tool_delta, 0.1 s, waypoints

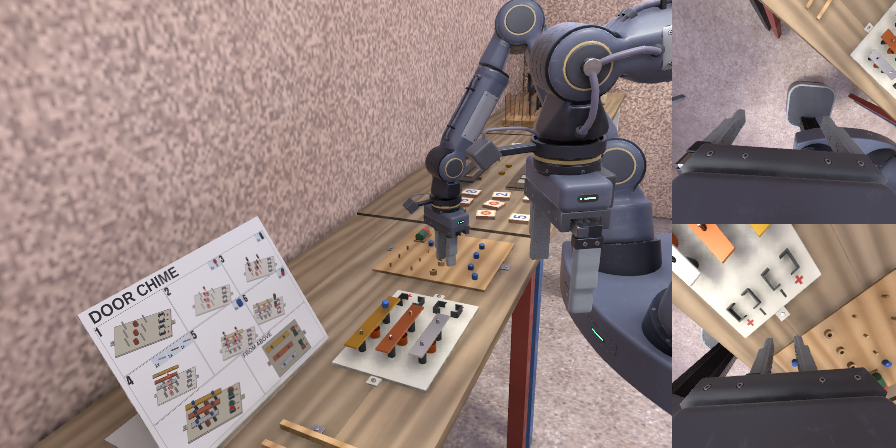R 204 558 1110, -1 100 0, -41 0 91, 29. L 219 292 523, 0 100 0, 1 0 100, 110. Base. Camera 651, -3 38 93, 100 9 0

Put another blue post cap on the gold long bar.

R425514511500499500500 L500500500500500500500 B500500500
